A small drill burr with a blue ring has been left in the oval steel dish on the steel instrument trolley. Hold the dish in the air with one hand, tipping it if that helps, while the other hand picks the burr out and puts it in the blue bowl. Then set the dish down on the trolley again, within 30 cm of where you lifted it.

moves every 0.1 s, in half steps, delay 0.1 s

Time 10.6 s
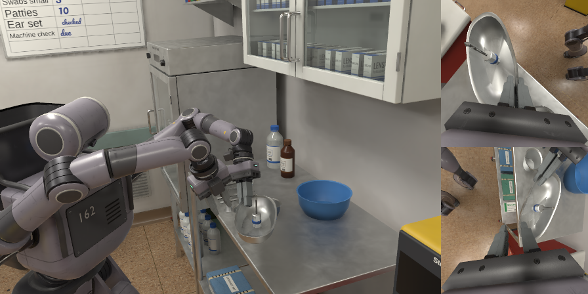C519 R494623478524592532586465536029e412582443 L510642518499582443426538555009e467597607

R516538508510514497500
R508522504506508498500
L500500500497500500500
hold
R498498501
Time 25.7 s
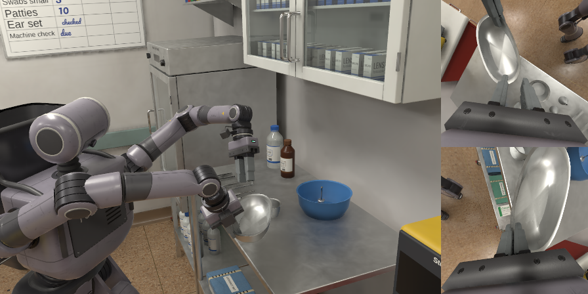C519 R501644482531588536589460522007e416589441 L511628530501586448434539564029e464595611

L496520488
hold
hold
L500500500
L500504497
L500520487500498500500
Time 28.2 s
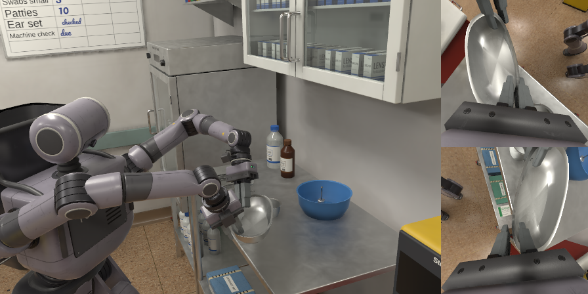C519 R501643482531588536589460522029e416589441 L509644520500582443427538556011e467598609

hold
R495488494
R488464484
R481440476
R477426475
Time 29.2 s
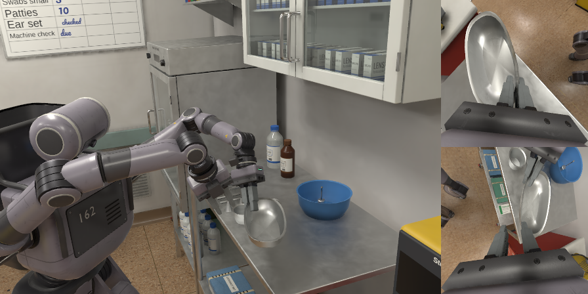C519 R495618474531588536589460522041e409580438 L517644512507583444419538545011e469595602

R499480498500500500538 L543540458497466500500e517498456
L530554474497468500500
L515558490497472500500
L504554499499478498500
L501544502500484500500
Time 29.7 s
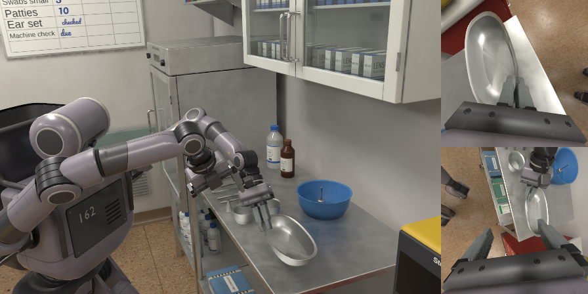C519 R495614474531588536589460523094e409579440 L525657504523582447409538519011e473593591

L501532502500490500500
L500524503
L498516501499500498518
L500506500
hold
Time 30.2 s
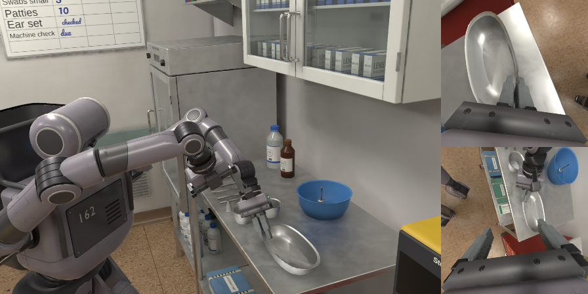C519 R495614474531588536589460523094e409580440 L525664504527582449409538513011e474593588

hold
hold
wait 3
L493478513
L485452530
L481434538
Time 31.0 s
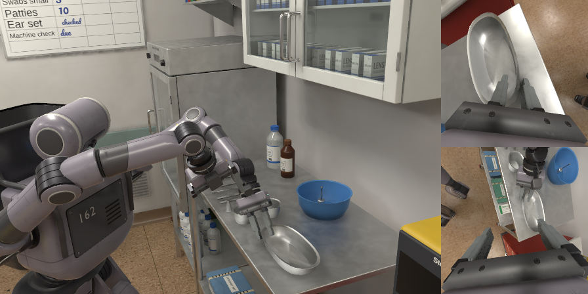C519 R495614474531588536589460523094e409580440 L524660506527581449409539513029e473592590

L481428538501500502540
L485426530501500502540
L489428521500500500540
L492436516500500500540
L493446513500500500540
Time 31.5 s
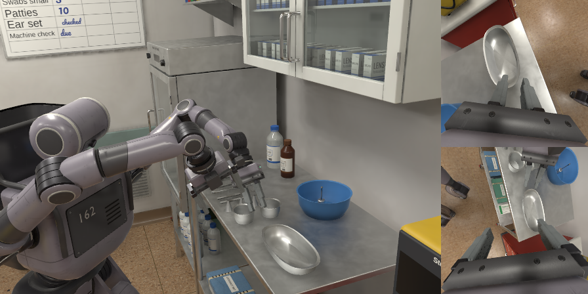C519 R495614474531588536589460523094e409580440 L520641515527581449409538513031e465587601

L495470507500500500540
L500490503500500500525
hold
hold
hold
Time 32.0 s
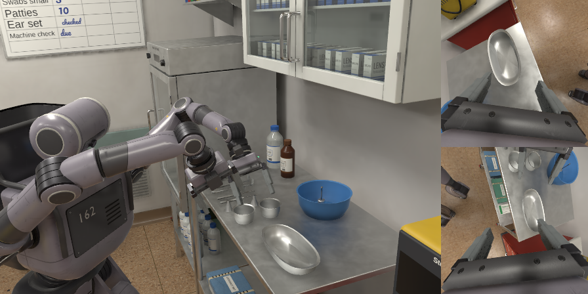C519 R495614474531588536589460523094e409580440 L519635516527581448409538513094e463585603

hold
hold
hold
hold
hold
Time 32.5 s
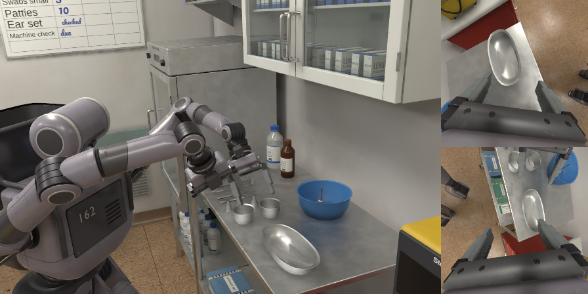C519 R495614474531588536589460523094e409580440 L519635516527581448409538513094e463585603

hold
hold
hold
hold
hold
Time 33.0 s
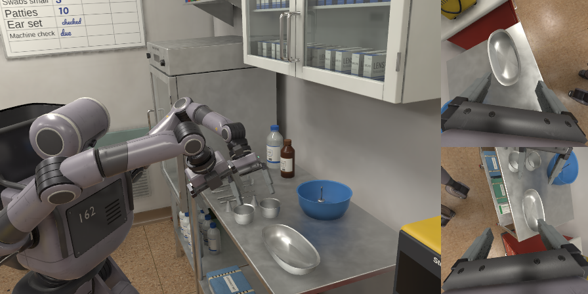C519 R495614474531588536589460523094e409580440 L519635516527581448409538513094e463585603

done
